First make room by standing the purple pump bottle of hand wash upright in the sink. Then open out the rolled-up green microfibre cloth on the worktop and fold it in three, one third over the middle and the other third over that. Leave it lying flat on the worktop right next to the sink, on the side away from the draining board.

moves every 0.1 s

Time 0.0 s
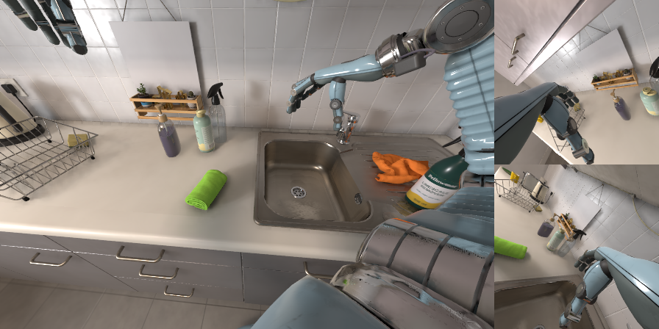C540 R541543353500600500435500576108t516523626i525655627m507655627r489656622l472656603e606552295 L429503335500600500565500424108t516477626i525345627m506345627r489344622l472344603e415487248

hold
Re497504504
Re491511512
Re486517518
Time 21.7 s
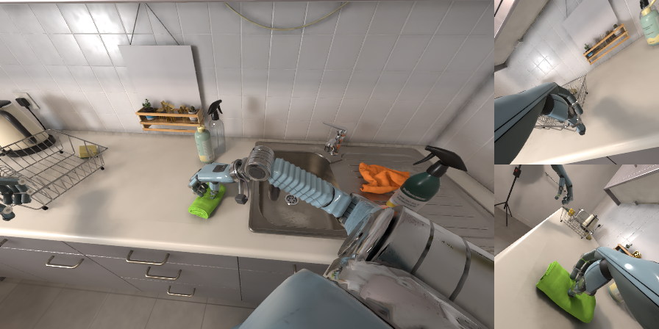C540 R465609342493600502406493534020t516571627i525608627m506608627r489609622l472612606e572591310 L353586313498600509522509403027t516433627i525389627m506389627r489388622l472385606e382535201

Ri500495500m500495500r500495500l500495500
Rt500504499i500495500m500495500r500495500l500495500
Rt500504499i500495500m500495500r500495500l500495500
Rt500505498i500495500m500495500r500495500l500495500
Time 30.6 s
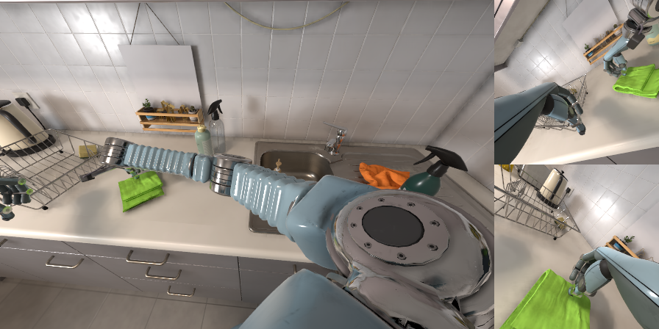C540 R392607366500600500443500582017t516572627i525606627m507605627r489605623l472607607e489568324 L353586312498600509522509403027t516433627i525389627m506389627r489388622l472385606e382535201

hold
Ri500499500
hold
hold
R500491499
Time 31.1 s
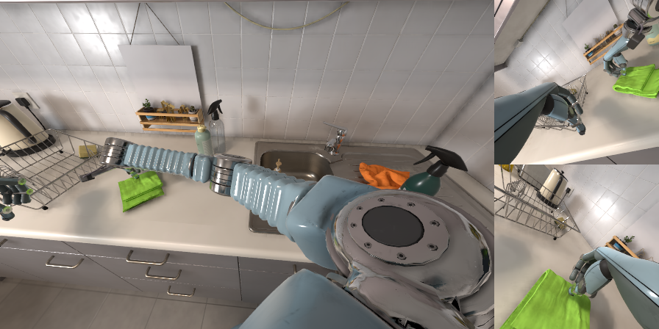C540 R392607366500600500443500582016t517573626i525605627m507606627r489605623l473608607e489568324 L353586312498600509522509403027t516433627i525389627m506389627r489388622l472385606e382535201

R501483495500499500500
R506482481500496500500t500500501
R511487466500493500500
R515495457500492500500
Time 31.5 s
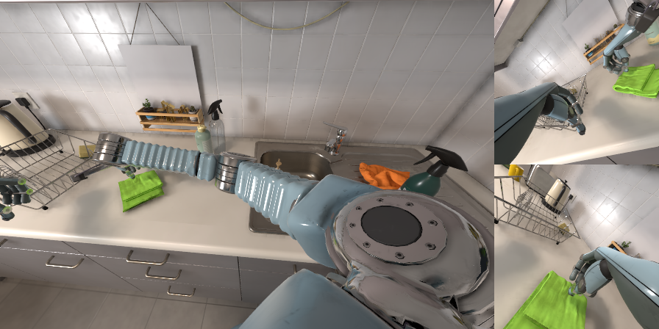C540 R394600358500600501439499579016t516573626i525605627m507606627r489605623l473608607e493569326 L353586312498600509522509403027t516433627i525389627m506389627r489388622l472385606e382535201

R516501453499491500500e520513504
R515504455499491499500e517511503
R513505461499492499500
R510508471499495499500
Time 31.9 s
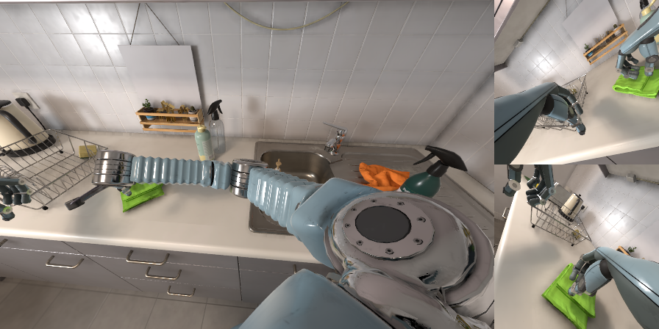C540 R400602339499600501429499570016t516573627i525605627m507606627r489605623l473608607e501575327 L353586313498600509522509403027t516433627i525389627m506389627r489388622l472385606e382535201

R506508482
R503505491
R501502497
hold
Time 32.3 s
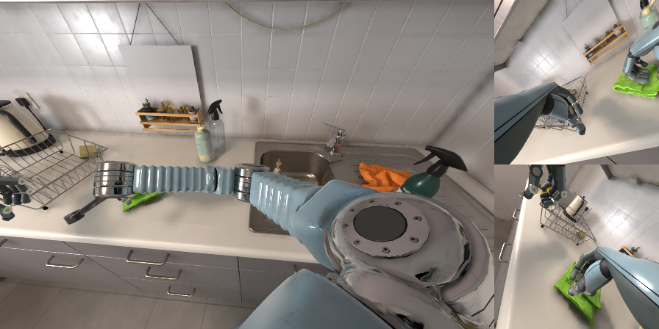C540 R402604334500600500428500569016t516573627i525605627m507606627r489605623l473608607e502577326 L353586313498600509522509403027t516433627i525389627m506389627r489388622l472385606e382535201

hold
R500501498500502500500
R500503496500505500500
R501506494500509500500
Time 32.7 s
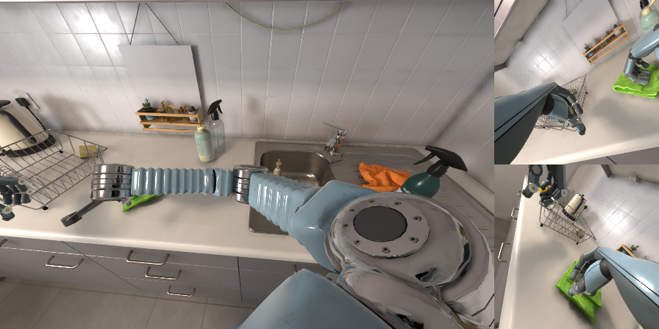C540 R402605333500600500430500572016t516573627i525605627m507606627r489605623l473608607e500578325 L353586312498600509522509403027t516433627i525389627m506389627r489388622l472385606e382535201

R501509494500510500500
R501512495500508500500
R501515496500505500500
R501515498
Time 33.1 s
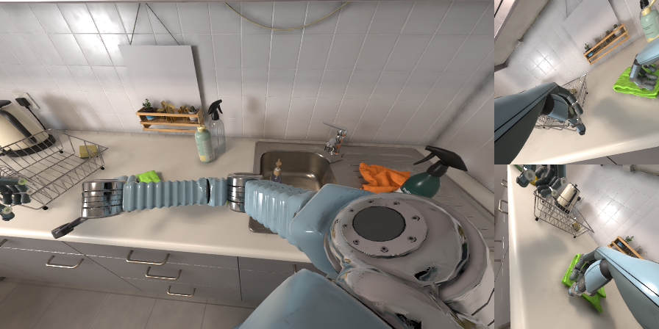C540 R402610331500600500440500580016t516573627i525605627m507606627r489605623l473608607e498581321 L353586312498600509522509403027t516433627i525389627m506389627r489388622l472385606e382535201

R500512500500501500500
R500508500
hold
hold
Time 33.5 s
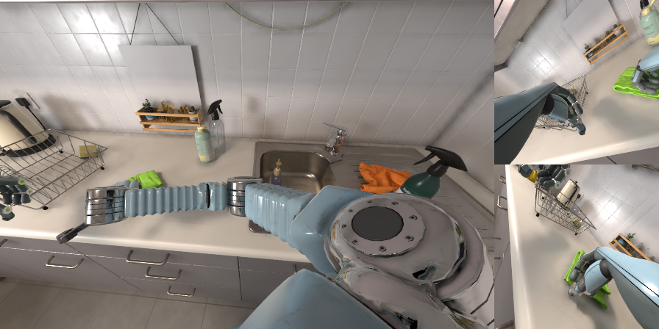C540 R402614331500600500440500580015t516573627i525605627m507606627r489605623l473608607e498582320 L353586313498600509522509403027t516433627i525389627m506389627r489388622l472385606e382535201

Rt500504500i500495500m500495500r500495500l500495500
Rt500506500
Rt500504500i500495500m500495500r500495500
Rt500500499i500495500m500495500r500495500l500495500
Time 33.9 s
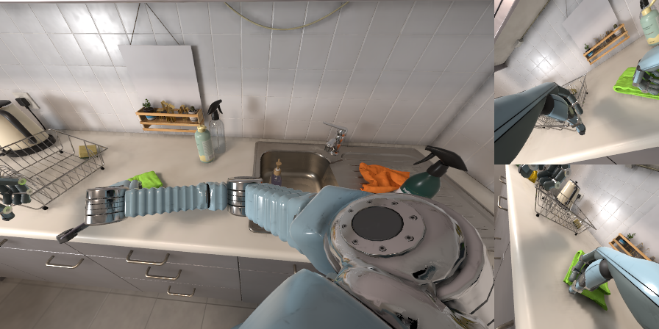C540 R402613331500600500440500580006t516577627i525600627m507601627r489600623l473603607e498582320 L353586313498600509522509403027t516433627i525389627m506389627r489388622l472385606e382535201

Rt500504499i500495500m500495500r500495500l500495500
Rt500506498i500495500m500495500r500495500l500495500
Rt500498500i500495500m500495500r500495500l500495500
Rt500499500i500495500m500495500r500495500l500495499
